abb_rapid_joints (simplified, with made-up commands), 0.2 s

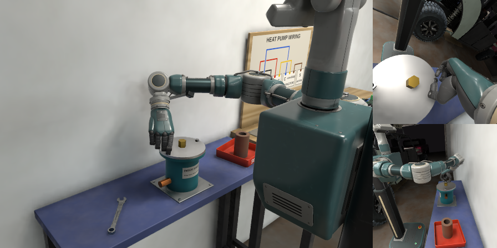R joints 87 23 -87 73 124 -94 -94, 511 -3 929, -1 0 -100, -82 57 1, 11, tips 18 29 107, 18 65 108, 6 43 74, -10 41 66, -21 39 59. Torso joints 637. Camera -198 606 1407, 66 -65 -38, -69 -72 2
MoveAbsJ [87.0,23.0,-87.0,72.7,123.9,-94.3,-94.1], v10, fine, tool0;
g_MoveTo 10.6;
Set_thumb [17.8,28.7,106.7];
Set_index [17.6,65.2,108.0];
Set_middle [6.2,43.3,74.0];
Set_ring [-9.6,40.6,65.8];
Set_little [-20.9,39.1,59.4];
Set_torso [636.8];

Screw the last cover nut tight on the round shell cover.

MoveAbsJ [87.1,22.9,-87.1,72.7,123.8,-94.2,-93.9], v10, fine, tool0;
g_MoveTo 6.7;
Set_thumb [17.8,32.2,106.7];
Set_index [18.1,61.7,108.0];
Set_middle [6.2,43.4,74.2];
Set_ring [-9.6,40.7,65.4];
Set_little [-21.1,38.9,59.1];
